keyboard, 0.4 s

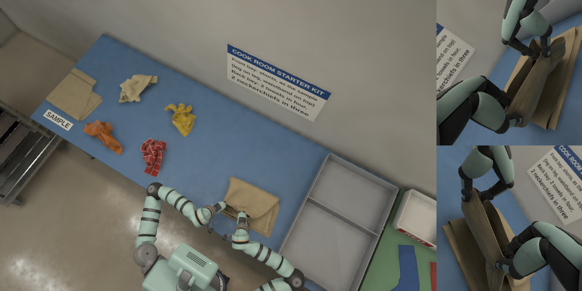R 82 1617 202, 9 98 16, 12 -17 98, 0, tips 14 25 104, 18 38 104, 4 38 105. L -16 1617 254, 9 98 16, -80 17 -57, 0, tips 13 -25 104, 17 -37 104, 4 -33 102. Base. Camera 1707, -2 94 34, 100 2 0

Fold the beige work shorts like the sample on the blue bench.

R> a10 f27 s20 i2 l1 x1 L> a10 f26 s20 i2 l1
